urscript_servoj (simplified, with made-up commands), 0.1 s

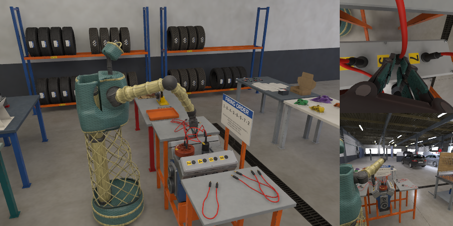R joints 118 36 27 102 -85 -39 -17, 764 -316 79, 17 -6 -98, 94 -29 18, 15. Torso joints 828. Base. Camera -28 -2282 1128, 25 90 -37, 96 -27 -1
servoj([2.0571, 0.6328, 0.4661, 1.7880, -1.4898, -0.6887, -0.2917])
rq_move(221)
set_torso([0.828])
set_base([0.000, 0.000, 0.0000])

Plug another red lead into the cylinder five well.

servoj([2.0359, 0.6195, 0.4435, 1.7785, -1.5299, -0.6695, -0.2645])
rq_move(255)
set_torso([0.826])
set_base([0.000, 0.000, 0.0004])
